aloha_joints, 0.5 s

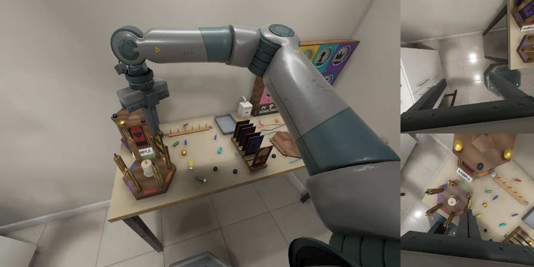R joints 108 14 -90 99 -72 92 -124, 535 27 199, 0 0 -100, 49 -87 0, 1. L joints -7 118 19 101 119 -94 18, 458 536 295, 0 0 -100, 0 -100 0, 128. Torso joints 595. Base. Head -16 42. Camera 135 -20 527, 71 -21 -67, -27 -96 0
[-0.125, 2.063, 0.327, 1.757, 2.085, -1.642, 0.320, 1.00, 1.880, 0.236, -1.565, 1.723, -1.261, 1.601, -2.165, 0.01, 0.595, 0.000, 0.000, 0.000, -0.279, 0.733]

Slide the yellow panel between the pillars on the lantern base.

[-0.124, 2.062, 0.326, 1.758, 2.084, -1.642, 0.320, 1.00, 1.792, 0.241, -1.617, 1.776, -1.359, 1.535, -2.132, 0.00, 0.595, 0.000, 0.000, 0.000, -0.278, 0.733]
